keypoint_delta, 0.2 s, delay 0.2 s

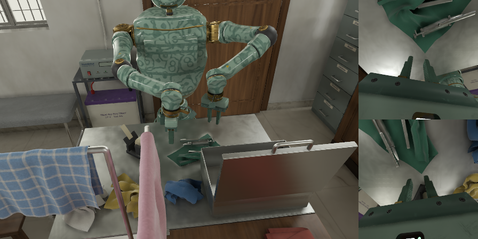R -54 675 790, -5 100 -5, -1 -5 -100, 30. L 137 676 909, 0 100 0, -88 0 47, 28. Base. Camera 769, -2 59 81, 100 3 0

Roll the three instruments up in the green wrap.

R495534483514499505508503516 L478535496500500486496500511
